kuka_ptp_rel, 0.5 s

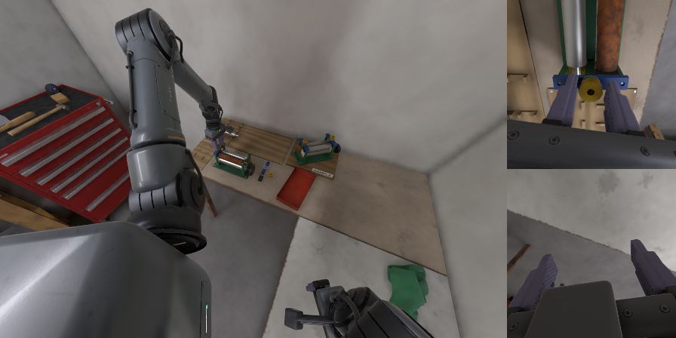R joints 135 0 -119 122 -43 25 -149, 319 24 243, 0 0 -100, 0 -100 0, 94. L joints 11 124 -84 96 -18 27 -138, 82 737 127, 0 0 -100, -68 -73 0, 35. Torso joints 644. Base. Head 82 52. Camera 171 74 754, 9 61 -79, 99 -14 0

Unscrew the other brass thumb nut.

L: PTP_REL {A1 -5.92, A2 0.63, A3 0.99, A4 0.37, A5 5.68, A6 0.60, A7 -20.37}
